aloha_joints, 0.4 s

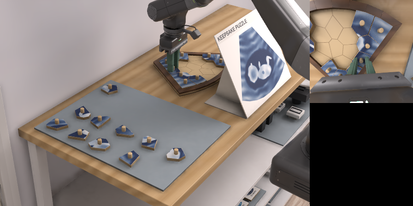R joints 7 65 55 0 60 -16, 704 -142 32, -1 0 -100, -15 99 0, 23. Torso joints 456. Base. Camera -273 1090 874, 55 -64 -53, -76 -65 1
[0.118, 1.139, 0.962, -0.002, 1.044, -0.271, 0.21, 0.456, 0.000, 0.000, 0.000]

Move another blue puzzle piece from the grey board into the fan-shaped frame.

[0.098, 1.092, 0.988, -0.001, 1.065, -0.252, 0.33, 0.456, 0.000, 0.000, 0.000]
